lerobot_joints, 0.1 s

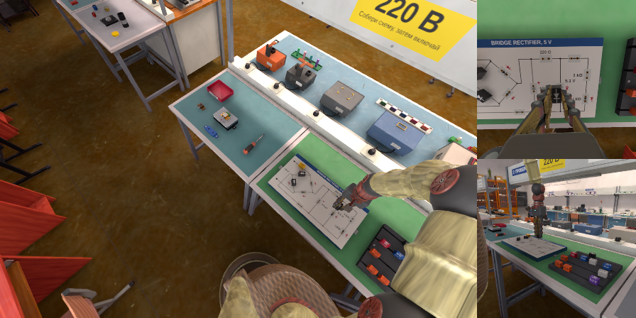R joints -18 30 35 92 0 23 8, 536 166 118, -1 -1 -100, 19 -98 0, 19. Torso joints 383. Base. Camera 16 246 1054, 26 37 -89, 82 -57 0
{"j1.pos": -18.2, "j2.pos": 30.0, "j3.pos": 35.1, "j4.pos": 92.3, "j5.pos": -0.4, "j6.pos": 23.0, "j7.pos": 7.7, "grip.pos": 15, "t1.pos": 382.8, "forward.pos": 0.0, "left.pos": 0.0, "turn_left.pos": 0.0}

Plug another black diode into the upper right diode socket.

{"j1.pos": -22.5, "j2.pos": 31.7, "j3.pos": 34.1, "j4.pos": 89.8, "j5.pos": 0.1, "j6.pos": 24.4, "j7.pos": 1.5, "grip.pos": 0, "t1.pos": 382.8, "forward.pos": 0.0, "left.pos": 0.1, "turn_left.pos": 0.0}
